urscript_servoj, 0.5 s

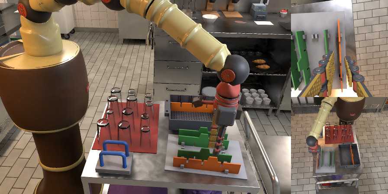R joints 35 65 11 41 0 63 -25, 705 -470 118, -1 0 -100, -17 -98 0, 22. Torso joints 415. Base. Camera 461 -1072 699, 2 84 -54, 100 -2 0
servoj([0.6098, 1.1311, 0.2002, 0.7171, -0.0015, 1.0912, -0.4348])
rq_move(213)
set_torso([0.415])
set_base([0.000, 0.000, 0.0000])

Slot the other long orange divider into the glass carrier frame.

servoj([0.6097, 1.2062, 0.1954, 0.6715, -0.0012, 1.0677, -0.4435])
